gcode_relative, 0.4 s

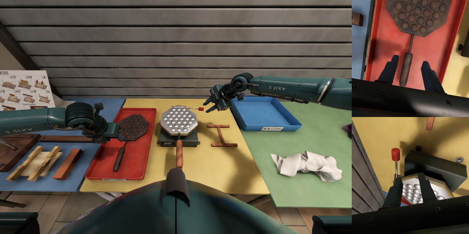R 579 -162 173, 32 41 -85, -86 -26 -45, 32. L 410 270 136, 30 0 -95, -1 -100 -1, 46. Base. Head 0 45. Camera 111 0 566, 71 0 -70, 0 -100 0

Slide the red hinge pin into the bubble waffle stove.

T1 G91 G1 X41.5 Y-21.1 Z-25.2 A10.3 B6.9 C-9.3 S31.8
